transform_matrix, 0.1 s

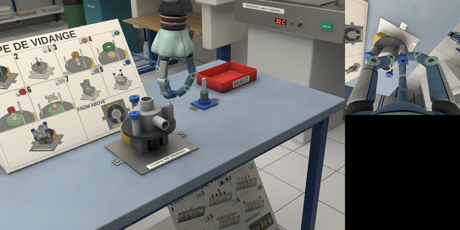R 450 226 149, 3 8 -100, -100 7 -3, 20, tips 0 -17 146, 17 9 146, -16 9 146. Base. Camera -247 751 514, 72 -54 -44, -62 -78 -5
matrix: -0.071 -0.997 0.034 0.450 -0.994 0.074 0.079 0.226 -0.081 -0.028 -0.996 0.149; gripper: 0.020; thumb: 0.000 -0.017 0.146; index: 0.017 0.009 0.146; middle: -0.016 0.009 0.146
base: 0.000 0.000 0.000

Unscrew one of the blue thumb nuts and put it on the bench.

matrix: -0.454 -0.891 0.025 0.431 -0.888 0.455 0.065 0.208 -0.069 0.007 -0.998 0.158; gripper: 0.005; thumb: 0.000 -0.010 0.143; index: 0.007 0.004 0.142; middle: -0.005 0.004 0.141
